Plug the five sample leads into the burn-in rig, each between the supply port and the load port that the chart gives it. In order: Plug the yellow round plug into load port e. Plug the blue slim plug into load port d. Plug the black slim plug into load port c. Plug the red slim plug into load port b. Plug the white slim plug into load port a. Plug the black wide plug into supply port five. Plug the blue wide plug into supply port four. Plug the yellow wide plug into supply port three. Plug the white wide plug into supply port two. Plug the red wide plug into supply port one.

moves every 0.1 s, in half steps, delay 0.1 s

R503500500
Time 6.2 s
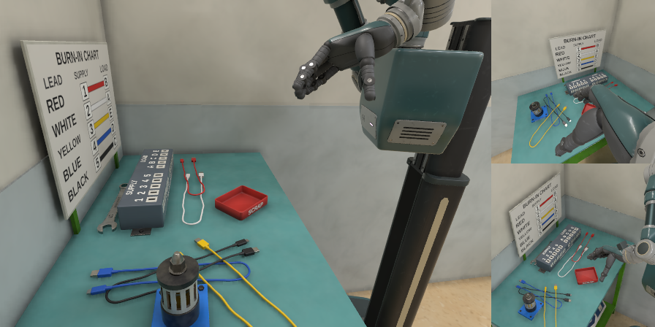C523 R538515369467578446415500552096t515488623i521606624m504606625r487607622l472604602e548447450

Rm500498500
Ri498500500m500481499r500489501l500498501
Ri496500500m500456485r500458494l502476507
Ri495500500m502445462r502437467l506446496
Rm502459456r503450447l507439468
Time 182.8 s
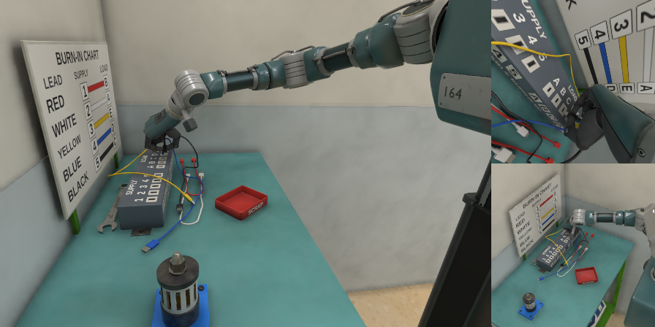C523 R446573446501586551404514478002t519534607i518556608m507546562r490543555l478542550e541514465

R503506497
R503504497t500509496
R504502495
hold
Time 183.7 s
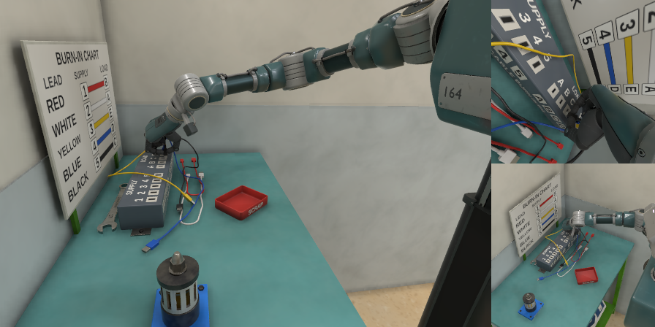C523 R446575445501586552404514478002t519533607i519556608m507546562r490543555l478542550e541515464

hold
hold
hold
R503500497
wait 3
R503502497
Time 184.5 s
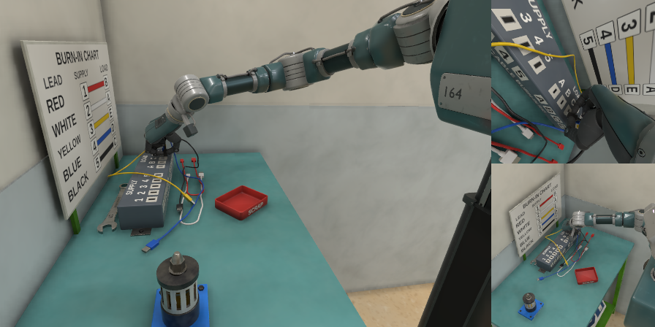C523 R446575445501586552404514478002t519533607i519556608m507546562r490543555l478542550e541515464

hold
hold
R504498498t500512493i502490494l501500501
R503494500t500514492i502489493
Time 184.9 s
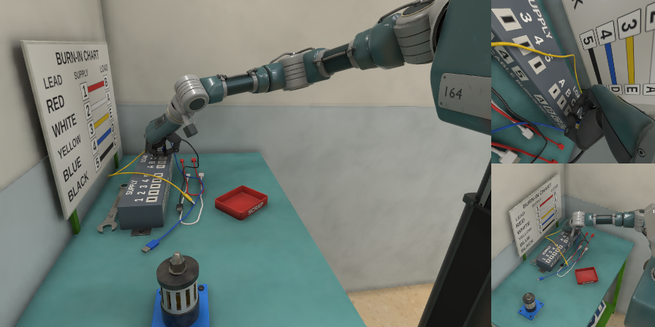C523 R446576445501586552404514478002t519533607i519556608m507546562r490543555l478542550e541515464

R501490498507500501500t501515491i503487492
R501488498513500503500t500511494i502491495
R499492494522500505500t500509495i502493496
R497496497532500506500
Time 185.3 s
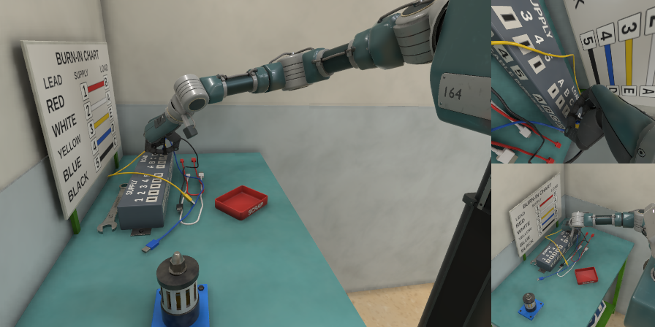C523 R446574445499582557403514478002t519534607i519556608m507546562r490543556l478542551e540515464

R494500495536500507500t500510495i501492495
R495500493535500508500t500509495
R499500494533500507500
R501502496532500506500i501492496
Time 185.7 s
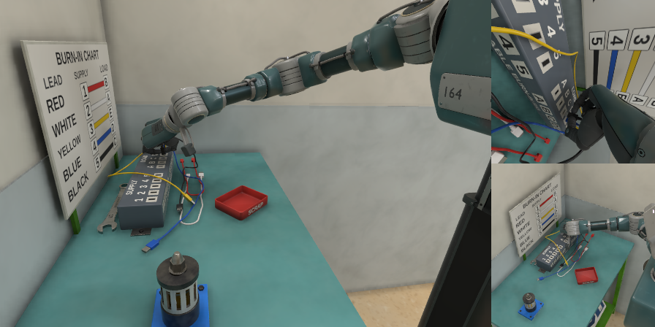C523 R444573445495566575403514482002t518534607i519557608m507546562r490543556l478542551e537518460

R501502496523498504500
R501502496513498503500
R503498497506500502500
hold
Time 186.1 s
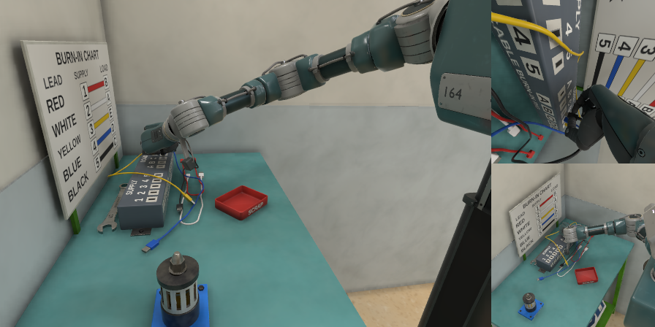C523 R444573445493555583402513483002t518534607i518557608m507546562r490543556l478542551e535520456

hold
hold
R501498498496500505500
R501498498493500512500
R503498500491500514500
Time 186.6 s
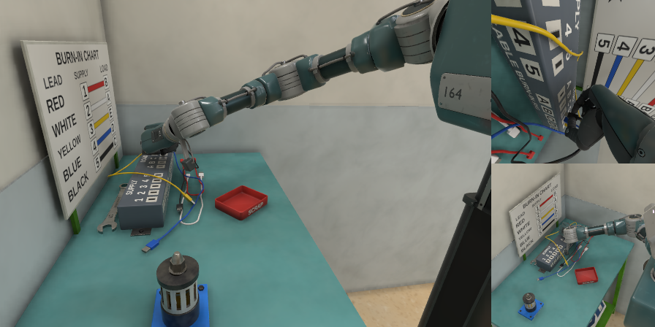C523 R444573444491556582402509483002t518534607i518557608m507546562r490543556l478542551e536520457

R503500500491500511500
R501498498494500508500
hold
hold
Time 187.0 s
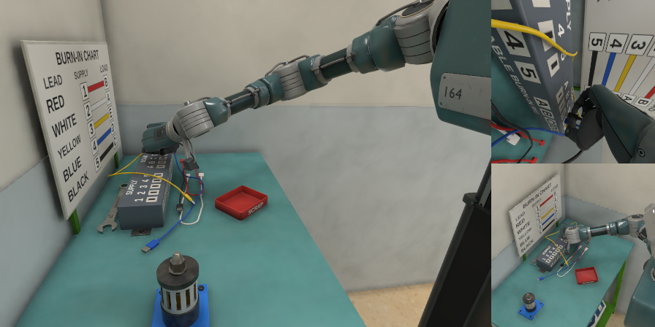C523 R444574444488559580402503483002t518534607i518557608m507546562r490543556l478542551e537521458

hold
R503500500
R503502500
hold
R504502498
R504502498
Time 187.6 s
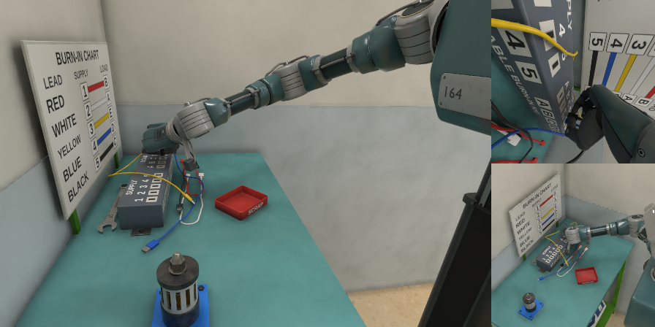C523 R444574445488559580402503483002t518534607i518557609m507546562r490543556l478542551e537521458

R504504498
R501504498t502509495i502491494
R501506498t502511494i502489493
Rt502513493i502488492
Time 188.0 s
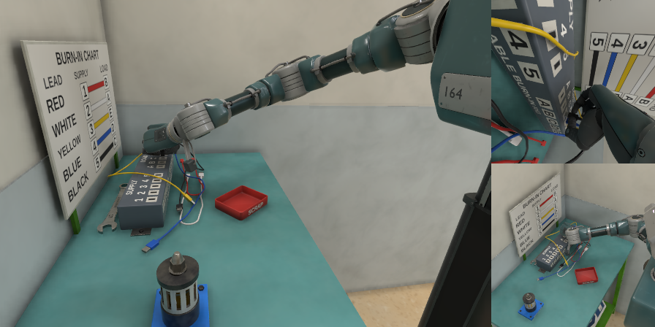C523 R444575445488559580402503483002t517534607i518557608m507546562r490543556l478542551e537521458

Rt503514492i503486491
Rt503516492i502485490
Rt504517490i498484488
hold
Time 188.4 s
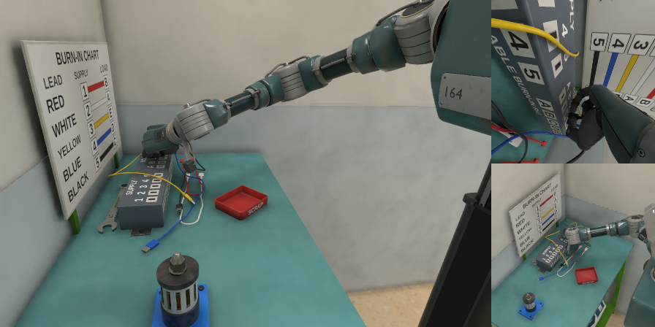C523 R444575444488559580402503483002t516534606i521557608m507546562r490543556l478542551e537521458

hold
Rt505517490
hold
Rt505516491i502485489
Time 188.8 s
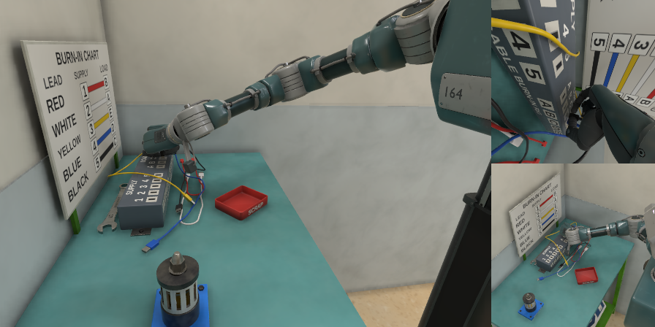C523 R444575444488559580402503483002t517534607i520557608m507546562r490543556l478542551e537521458

R503498500t505515492i502486491
R503496500t505514492i502487491
R502494501t504513493i502488492
R500492503t502513493
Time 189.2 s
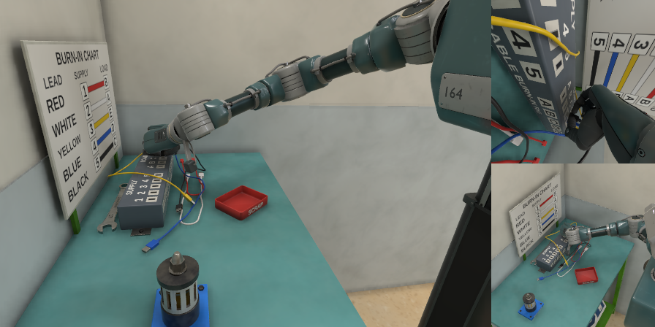C523 R444575445488559580402503483002t519534607i518556608m507546562r490543556l478542551e537521458

R498494509t501511494i502491495
R497496516t500507496i501495497
R500498518t500506497i500495498e502490507
R500498518
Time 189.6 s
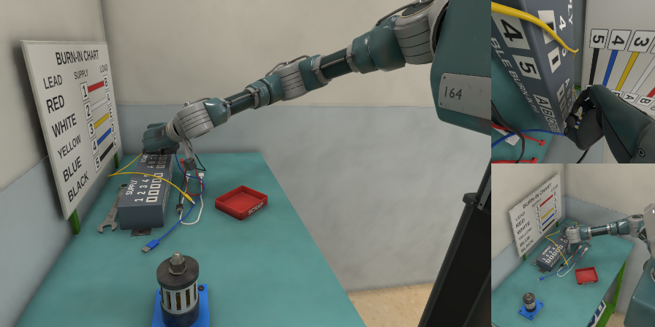C523 R443574447488559580402503483002t520533607i519556608m507546562r490543556l478542551e538521459

R500496516i500496498
R499496510
R501498506
R502498504
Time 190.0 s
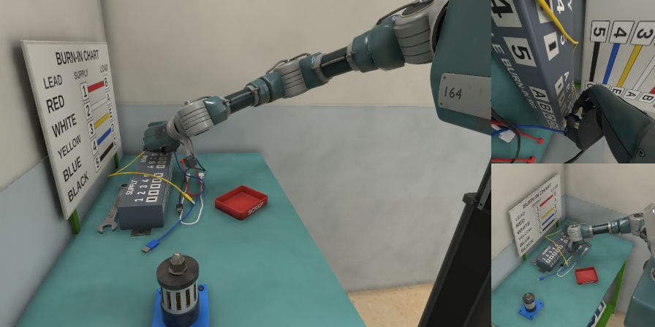C523 R443574450488559580402503483002t520534607i518556608m507546562r490543556l478542551e538519460

R502498504
R502498504t500506497i501494497
Rt500508496
Rt500509496i502492496
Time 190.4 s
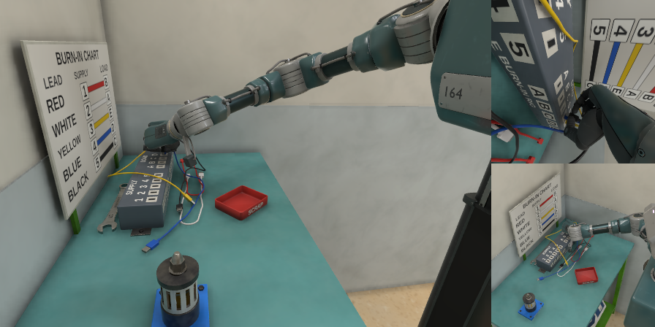C523 R443574451488559580402503483002t520534607i519556608m507546562r490543556l478542551e538519460

Rt500510495i502491495
Rt500511494i502490494
Rt500512494i501489494
Rt500511494i501490494
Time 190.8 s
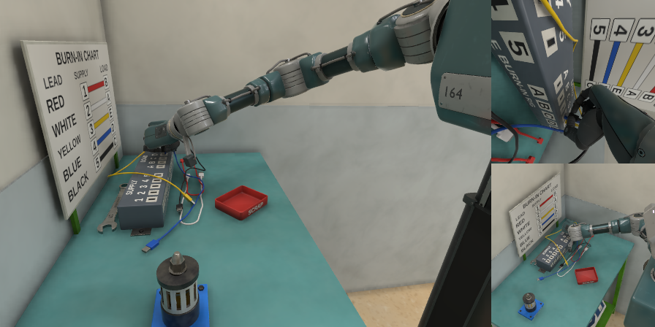C523 R443574451488559580402503483002t520534607i519556608m507546562r490543556l478542551e539519460

Rt500508496i502492496
R503500500t499506497i501494497
Rt499505498i501496498
R503502500t499504498i500497498m500499501r500500501
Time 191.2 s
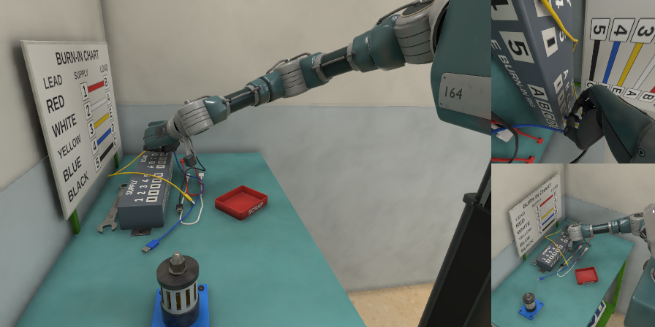C523 R443574451488559580402503483002t520534607i519556608m507546562r490543556l478542551e539519460

R502502501t499503498m500499502r500500502l500500501
Rt499502499i500498499m500499503r500499503l500499502
R500500503m500499504r500499503l501499503
Rt499502499r500499503l501499503
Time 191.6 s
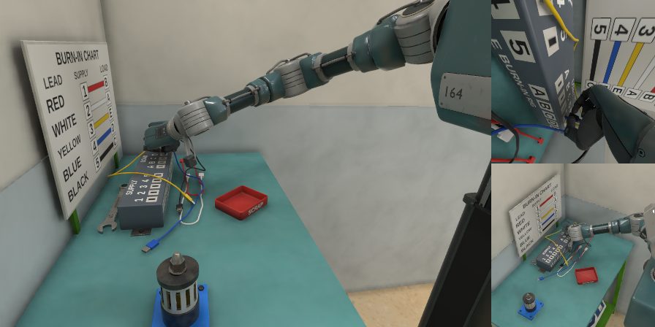C523 R443574451488559580402503483002t519534607i519557608m507544564r490543558l478541552e539519460

R502498504m500500503
Rm500500503r500499502l500499502
Rr500499502
Ri500498500m500500502
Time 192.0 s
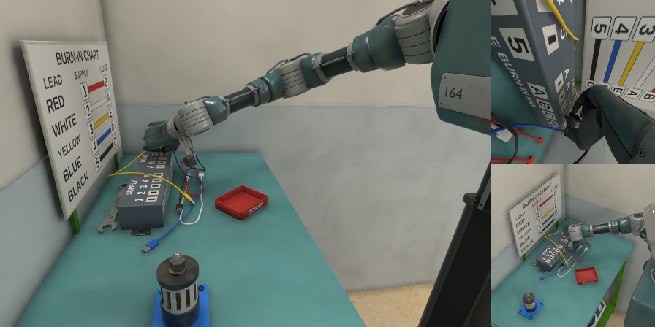C523 R442574451488559580402503483002t519534607i518557608m507544568r490541561l479540555e539519461

R503498503l501500501
Rt499501500r500500501
R502498501m500500501
Rl500500501
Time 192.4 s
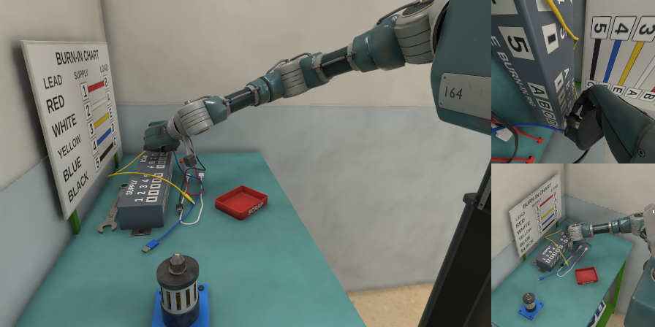C523 R443574452488559580402503483002t519534606i518557608m507544570r490541562l479539556e539519461

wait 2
R502500501
hold
R502500504
hold
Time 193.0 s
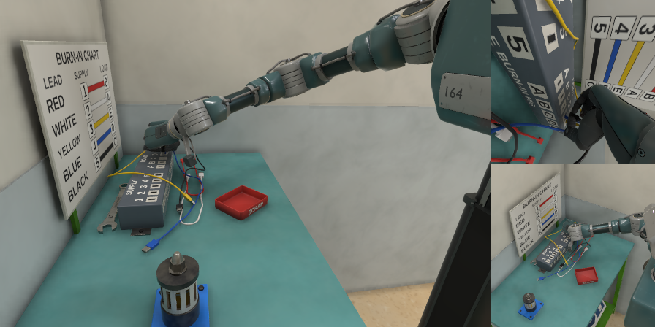C523 R442574452488559580402503483002t519533607i518557608m507543571r490541563l479539557e539519461

hold
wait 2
R505498504r500500501
Rm500500501
R503498505
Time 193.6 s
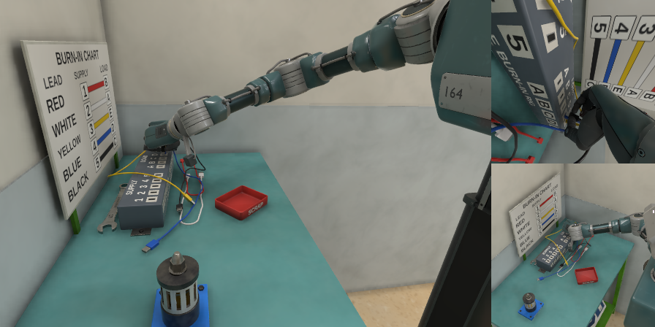C523 R443574452488559580402503483002t519533607i518557608m507543571r490541563l479539557e539519461

R503498505
hold
R502498504
hold
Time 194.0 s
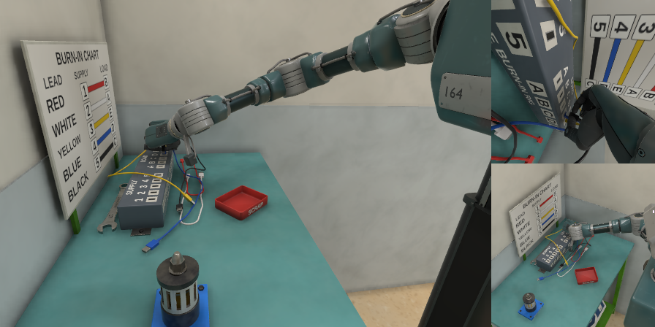C523 R443574452488559579402503483002t519533607i518557608m507543572r490541564l479539557e539519461

R502498504
hold
hold
hold
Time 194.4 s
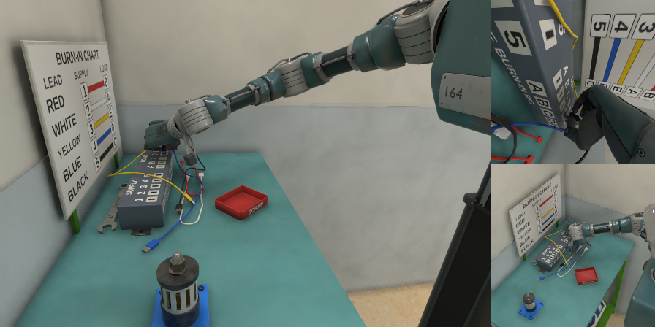C523 R443574452488559579402503483002t519533607i518557608m507543572r490541564l479539557e539519461

hold
hold
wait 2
R502500501t499503499i501496498
R503500500t499507497i501493496m500500498r500500498l500500499
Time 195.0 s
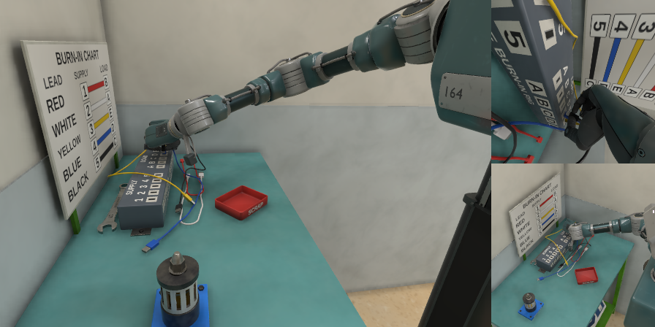C523 R443574452488559579402503483002t519533607i518557608m507543572r490541564l479539557e539519461

R503498497t500510495i502490494m500500497r500500497l500500498
R504498493l501501498
R503498487m500500497r500500497l501501498
R505496478t500509496i502492495m500500497l501501498
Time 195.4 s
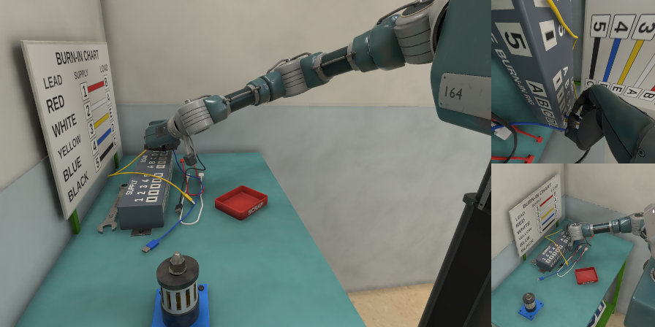C523 R443574452488559580402503483001t518534606i518557608m507543569r490541561l479540556e539519461

R506496474t500506498i501494497m500500497r500501497l500500498
R506496471t500505498i501495497m500500497l500500498
R506498474m500501498r500501498l500500498
R505498481l500501498
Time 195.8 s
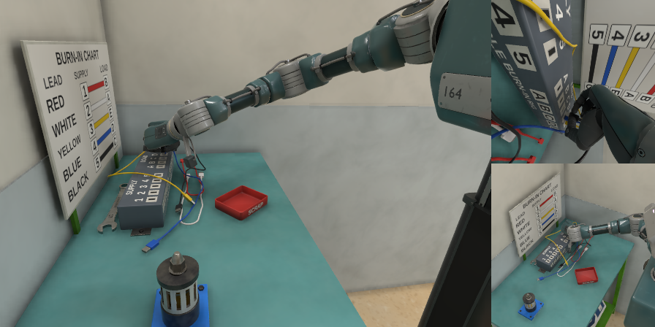C523 R443574448488559580402503483001t518534607i518557608m507544565r490541558l479540553e538520460

R504498485m500501499r499501499
hold
hold
hold
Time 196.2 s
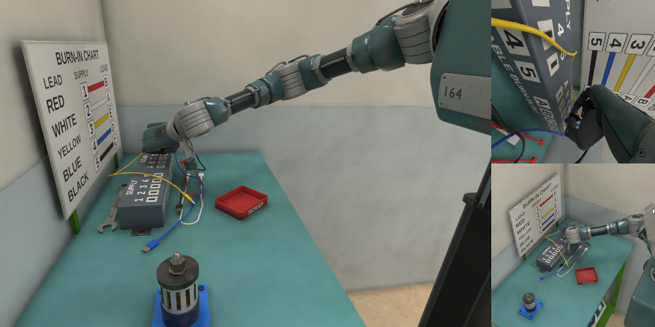C523 R444574444488559580402503483002t518534607i519557608m507545564r490542557l478541551e537520459

R499496494490500499500
R496492489478500498500
R494490485469500497500
R494490485466500497500
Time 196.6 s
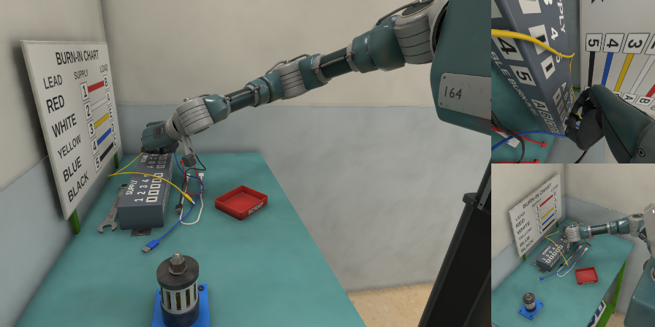C523 R443573443488565575402503482002t518534607i519557608m507545564r490542557l478541551e538520459

R496490483463500498500
R494490482461502496500e504484511
R493494481461502496500
R495498481463500495500
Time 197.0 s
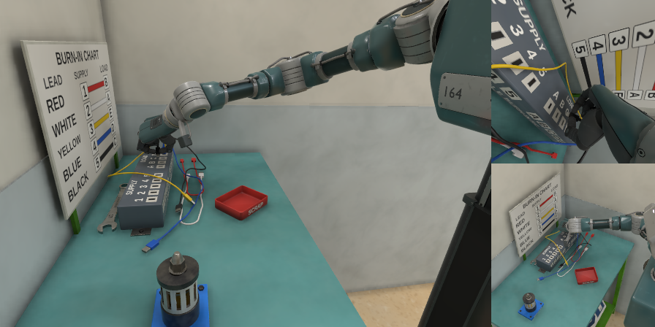C523 R442573439491583556402501483002t518534607i519557608m507545564r489542557l478541551e539517462

R498502480463500495500
R497502482463500495500
R497504479463500495500
R497504479463500495500
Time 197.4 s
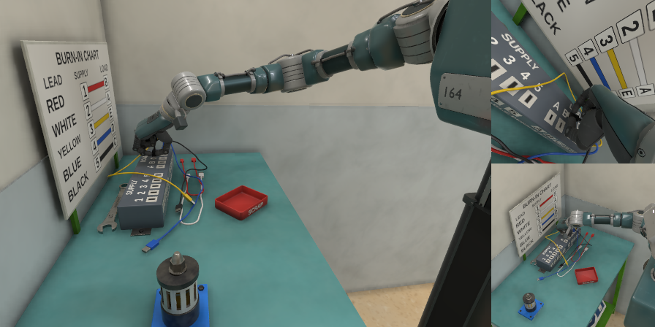C523 R441574434496596528401501483002t518534607i519557608m507545564r489542557l478541551e540516463

R497504479463500495500
R497504482464500496500
R497504485470500496500
R499504489477500496500
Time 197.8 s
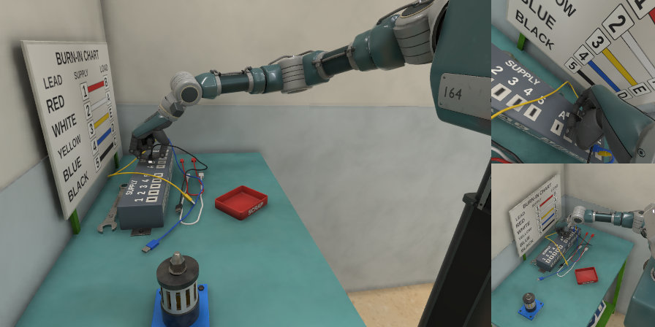C523 R440575430499600505401500483002t518534607i519556608m507545564r489542557l478541551e540517463

R501504490486500498500
R502508494
R503508497
R503508500500500500500
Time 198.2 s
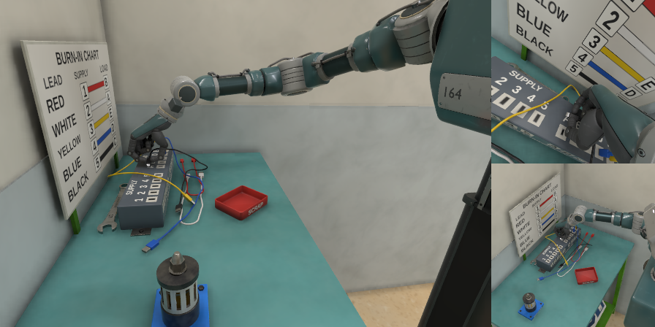C523 R439577427501600493401500483002t518534607i519556608m507545564r489542557l478541551e540518462

R503506500
hold
hold
hold
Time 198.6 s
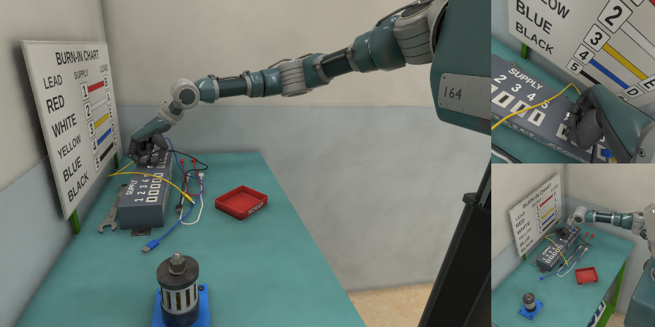C523 R439578428501600493401500483002t518534607i519557608m507545564r489542557l478541551e540519462

hold
hold
R505500497
hold
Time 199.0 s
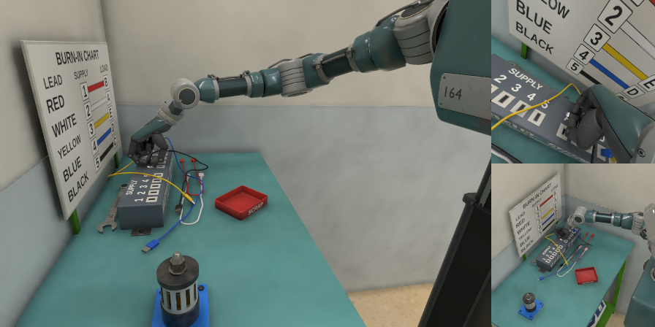C523 R439578428501600493401500483002t518534607i519557608m507545564r489542557l478541551e540519462

hold
hold
R501500498t501504498i501496498m500500501l500500501
R501502498t501503499i500497499m500500502r500500501
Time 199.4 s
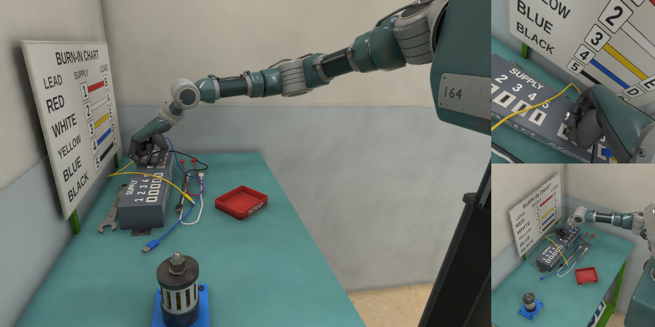C523 R439578427501600493401500483002t518534607i519557608m507545564r489542557l478541551e540519462

Rm500499503r500499502l501499502
R503502500r500499502l501499502
R503502500m500499502r500499502
R503502500
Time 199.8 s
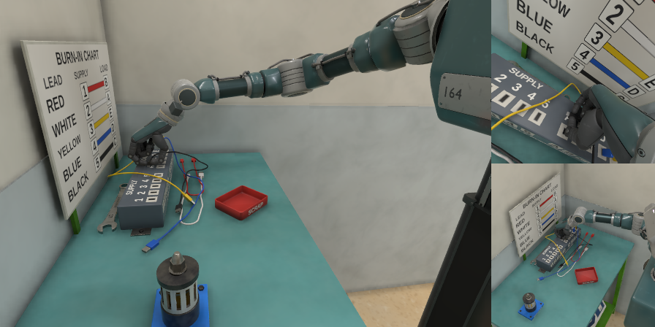C523 R439579428501600493401500483002t518534607i518557608m507544566r490542559l479541553e540519462

R502504501t500502499l500500501
R502506501i501498498m500500501r500500501
R503506503m499500502l501500502
R503506503i500498499r500500502
